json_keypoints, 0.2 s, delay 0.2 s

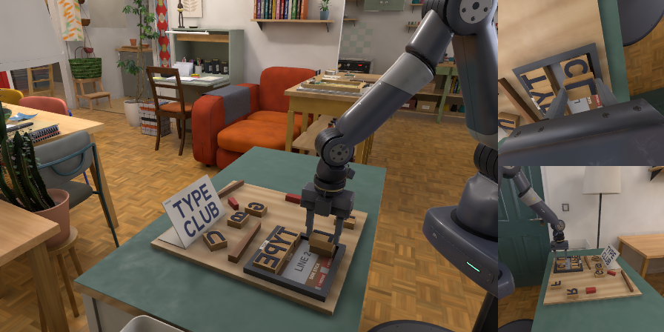R 462 -63 85, -1 -1 -100, -78 63 0, 55. Base. Camera 781 550 540, -20 -90 -39, -98 21 2
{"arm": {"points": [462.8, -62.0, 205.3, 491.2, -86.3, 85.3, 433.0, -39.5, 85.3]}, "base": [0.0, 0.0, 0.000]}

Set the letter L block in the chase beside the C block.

{"arm": {"points": [472.8, -52.2, 196.6, 497.9, -73.0, 76.7, 447.5, -32.2, 76.6]}}
